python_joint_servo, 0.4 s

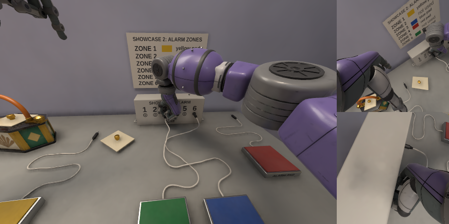R joints 144 7 -99 54 -82 93 -27, 670 -8 47, 27 50 -82, -16 -82 -55, 0, tips 13 38 105, 18 57 108, 6 45 63, -10 43 56. L joints 167 44 -67 88 91 -115 45, 477 211 340, 0 0 -100, -100 0 0, 71, tips 15 12 123, 15 -104 124, 6 -43 75, -10 -40 66. Torso joints 233. Base. Head -3 26. Camera 227 -5 294, 89 -5 -44, -5 -100 0
right.servo_j([2.517, 0.125, -1.730, 0.947, -1.423, 1.623, -0.473])
right.gripper.move(0.000)
right.move_thumb(0.013, 0.038, 0.105)
right.move_index(0.018, 0.057, 0.108)
right.move_middle(0.006, 0.045, 0.063)
right.move_ring(-0.010, 0.043, 0.056)
left.servo_j([2.920, 0.768, -1.170, 1.539, 1.590, -2.002, 0.782])
left.gripper.move(0.071)
left.move_thumb(0.015, 0.012, 0.123)
left.move_index(0.015, -0.104, 0.124)
left.move_middle(0.006, -0.043, 0.075)
left.move_ring(-0.010, -0.040, 0.066)
torso.move(0.233)
base.move(0.000, 0.000, 0.000)
head.move(-0.052, 0.462)

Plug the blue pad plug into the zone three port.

right.servo_j([2.515, 0.117, -1.729, 0.928, -1.424, 1.623, -0.485])
right.move_thumb(0.021, 0.060, 0.089)
right.move_index(0.024, 0.034, 0.090)
left.servo_j([2.919, 0.768, -1.171, 1.537, 1.589, -2.000, 0.780])
left.move_index(0.015, -0.106, 0.124)
left.move_ring(-0.010, -0.041, 0.066)
